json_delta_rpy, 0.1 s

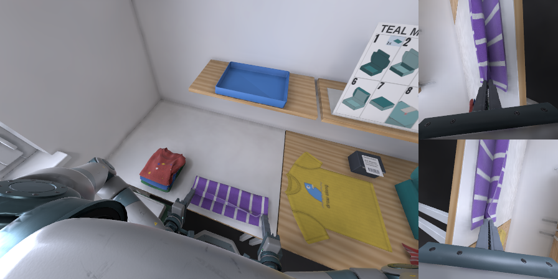R 340 -175 816, 87 5 -49, 49 0 87, 2. L 347 188 815, 87 -5 -49, -49 0 -87, 4. Base. Head 18 52. Camera 124 23 1599, 58 19 -79, 31 -95 0

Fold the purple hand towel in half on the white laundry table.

{"right": {"position": {"x": -0.6, "y": 0.2, "z": -1.7}, "rotation": {"roll": -0.1, "pitch": -0.2, "yaw": 0.0}, "grip": 0.01}, "left": {"position": {"x": -1.1, "y": 0.2, "z": -1.4}, "rotation": {"roll": 0.0, "pitch": -0.4, "yaw": 0.0}, "grip": 0.02}}
